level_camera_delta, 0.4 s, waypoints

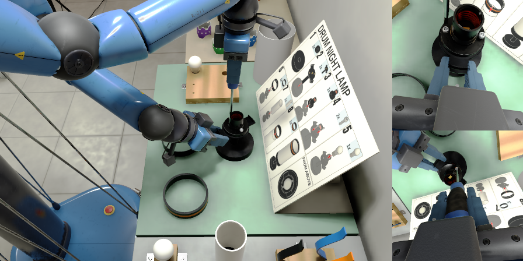R 63 497 563, -2 100 1, 12 -1 99, 30. L 28 673 513, 61 71 36, 50 0 -87, 28. Base. Camera 1554, -4 78 62, 100 5 0

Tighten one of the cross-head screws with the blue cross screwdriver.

R499515500499526499491 L500500500500500500472 B500500500
